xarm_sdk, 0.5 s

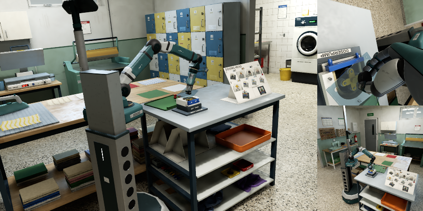R 534 -199 149, 21 33 -92, -95 -15 -28, 22, tips 15 28 124, 24 64 125, 6 65 125. Base. Camera -1038 -1169 624, 74 60 -29, 61 -79 -8
arm.set_servo_cartesian([533.9, -199.4, 149.1, -163.3, 16.6, -76.3])
arm.set_gripper_position(191)
arm.move_thumb(15.3, 27.6, 124.3)
arm.move_index(23.8, 63.7, 124.8)
arm.move_middle(6.4, 64.8, 124.8)
base.move(0.0, 0.0, 0.0)

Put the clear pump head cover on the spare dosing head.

arm.set_servo_cartesian([540.4, -187.9, 142.5, -178.5, 9.4, -97.9])
arm.set_gripper_position(62)
arm.move_thumb(17.6, 53.8, 115.2)
arm.move_index(22.1, 52.2, 120.9)
arm.move_middle(5.6, 50.1, 118.0)
base.move(-0.1, 0.0, 0.0)
